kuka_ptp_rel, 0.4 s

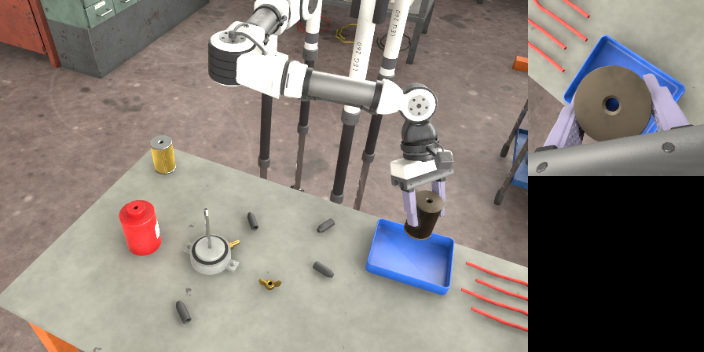R joints -7 92 -93 105 -113 70 58, 541 518 151, 24 41 -88, 87 -50 0, 55. Torso joints 680. Camera 1217 595 808, -60 -41 -68, -58 81 2

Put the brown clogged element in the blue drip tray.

PTP_REL {A1 -0.71, A2 -3.19, A3 -3.63, A4 -0.82, A5 -4.61, A6 -2.53, A7 1.21}
GRIP(45.1)
